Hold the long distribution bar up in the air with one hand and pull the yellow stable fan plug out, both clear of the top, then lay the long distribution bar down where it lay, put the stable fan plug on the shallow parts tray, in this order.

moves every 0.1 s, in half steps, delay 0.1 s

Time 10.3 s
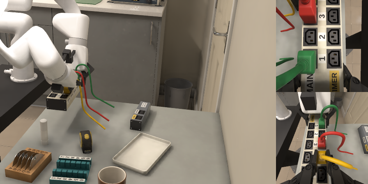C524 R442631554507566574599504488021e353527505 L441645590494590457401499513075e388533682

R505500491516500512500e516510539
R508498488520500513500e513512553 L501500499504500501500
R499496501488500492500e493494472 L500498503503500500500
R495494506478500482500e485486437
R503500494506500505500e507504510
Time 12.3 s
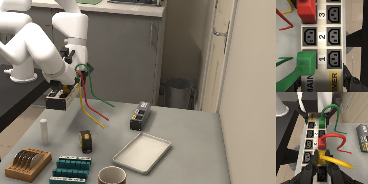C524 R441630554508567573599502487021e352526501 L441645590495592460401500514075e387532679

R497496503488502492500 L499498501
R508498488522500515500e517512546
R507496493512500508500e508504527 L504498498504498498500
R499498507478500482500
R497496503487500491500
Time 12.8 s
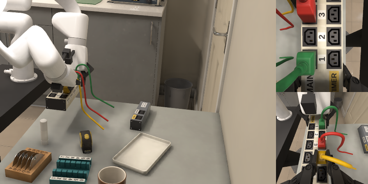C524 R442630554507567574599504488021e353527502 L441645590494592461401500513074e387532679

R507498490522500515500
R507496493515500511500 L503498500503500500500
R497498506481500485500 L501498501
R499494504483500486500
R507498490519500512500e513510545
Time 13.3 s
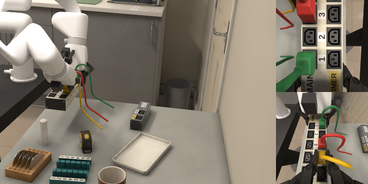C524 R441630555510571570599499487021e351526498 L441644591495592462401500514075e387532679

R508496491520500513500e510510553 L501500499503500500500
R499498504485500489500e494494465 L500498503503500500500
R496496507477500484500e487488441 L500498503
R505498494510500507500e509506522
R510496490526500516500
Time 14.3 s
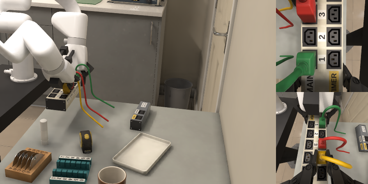C524 R441630555510571569599498487021e351526497 L441644591495593464401500513075e386531677

R496498507477500481500
R496498502487500491500e493492463 L497498500501500499500
R508500491520500516500e515514563 L501496499
R510496493525500517500
R504498498503500500500
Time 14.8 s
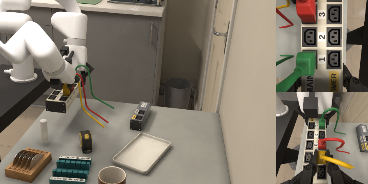C524 R441629554508569572599502487021e351526500 L440645591495594466401500513075e386530675

R497498503490500488500
hold
R501500501497500497500
hold
hold
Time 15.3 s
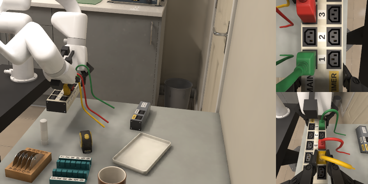C524 R442629555509569572599500487021e351526499 L441645591495594466401500513075e386530675

hold
hold
hold
hold
hold
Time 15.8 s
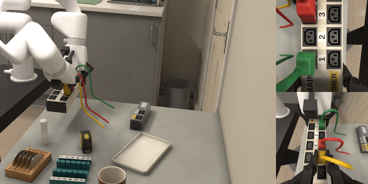C524 R442629555509569572599500487021e351526499 L441645591495594466401500513075e386530675

hold
hold
hold
R499488499
R500478492499500499500 L500500500
R502474466496500499500 L501510499
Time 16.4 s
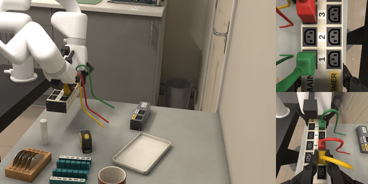C524 R442628555509569572599500487021e351526497 L441645591495594466401500513075e386530675

R508478445493498499500 L503526500
R535488439483494495500 L499546499496500502500
R558500453473490491500 L499562501493498502500
R572506466464486489500e513514662 L500572503492498500500
R575508466464486489500e524530651 L503572503491498497500
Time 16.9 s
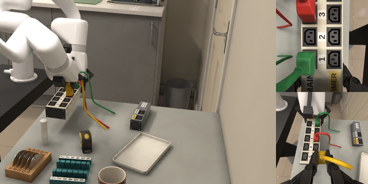C524 R447624544510576564599495490021e352525490 L440653590494594465401498514075e393530670

R579512465463488490500e537538619 L501566501
R577514467463488490500e543542592 L501556501
R578512466464488489500e544544576 L500544500
R578510463466488487500 L500532500
R578510463466488487500 L500516500
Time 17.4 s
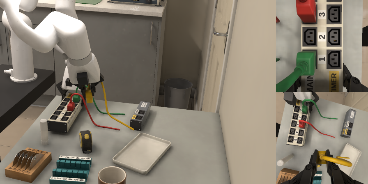C524 R464626536511590542599486503021e360534519 L441667591495593463401499513075e408535663

R578512466464488489500 L500506500497500500514
R579510465463488487500
R579510465463488487500e544556541
R579508465464488486500e542558537 L500494503
R579508465466488487500e544558530 L500484508
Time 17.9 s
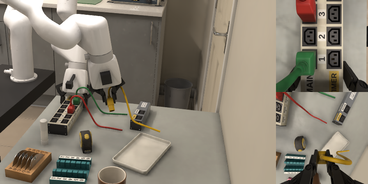C524 R485629526518598513596480520021e371546530 L441671591495592462401500513089e411537663

R581506463466488487500 L502466515
R579506465466488487500 L502448521
R578508466463488487500 L504428528
R577508465463488487500 L501414531
R571506468467488488500 L504406531
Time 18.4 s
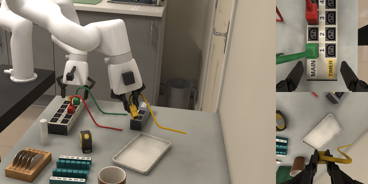C524 R504631517527595486591480536021e383560534 L441661594495592462401500513089e399532670

R565504471473490488500e535556503 L502402527
R549502480480492489500 L504412523
R531502488486494492500 L503428517e446522559
R515498492 L502450510
L502468507
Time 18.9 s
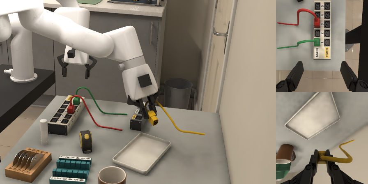C524 R518633511535588468586482547021e390572535 L442640600496592462401501512089e377533686

L500484503
hold
hold
R500498500499500501500
hold
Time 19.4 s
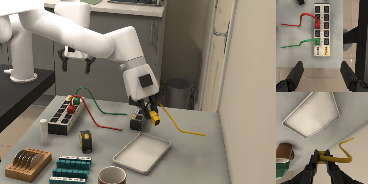C524 R519633511536587468586482547021e391572535 L442636601495592462401500513089e375535689

hold
hold
hold
R499512501
R497528500
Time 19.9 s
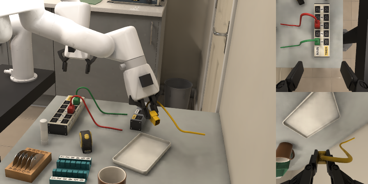C524 R519633511536587467586483548021e391572534 L442636601495592462401500513089e375535689

R493558502
R490578502
R486588503
R483584503e496532519
R482570505
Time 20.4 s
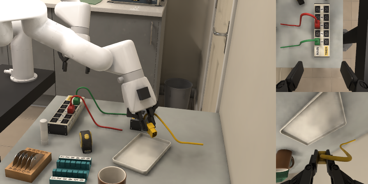C524 R517647511535588467586483548021e391576536 L442636601495592462401500513089e375535689

R479564508
R479556508
R480552506
R482544505
R486534506
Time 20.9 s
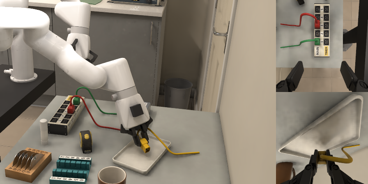C524 R512662513535587467586483548021e390581540 L442636601495592462401500513089e375535689

R492518503
hold
hold
hold
R500500500500500500521
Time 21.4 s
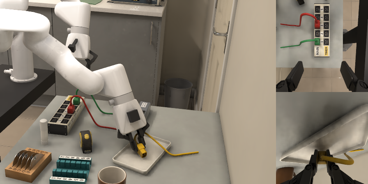C524 R510666513536587467586483548021e389583541 L442636601495592462401500513089e375535689

hold
hold
hold
R497494503500500500504
R493486507
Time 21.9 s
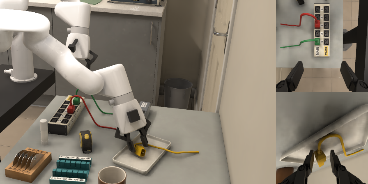C524 R510666513536587467586483548044e389583541 L442636601495592462401500513089e375535689

R486466515500500500504e479484514
R478444521
R473422524500500500504
R473404526
R474402522500502500504e458450510
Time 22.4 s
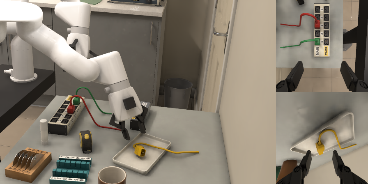C524 R506657517536587467586482548054e383577544 L442636601495592462401500513089e375535689

R478404521e462458506
R484422515499502501504e472470504
R489444509
R493470505
hold
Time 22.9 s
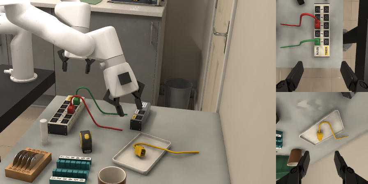C524 R501636522536587467586482547062e375567545 L442636601495592462401500513089e375535689

R501496499500500500500
hold
hold
hold
hold
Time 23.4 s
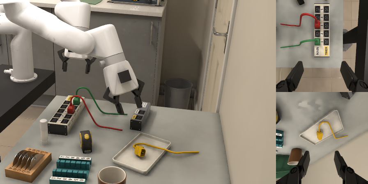C524 R501635522536587467586482547063e375566545 L442636601495592462401500513089e375535689

hold
hold
hold
hold
hold
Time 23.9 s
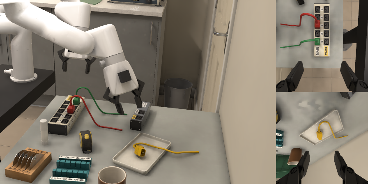C524 R501635522536587467586482547063e375566545 L442636601495592462401500513089e375535689

done
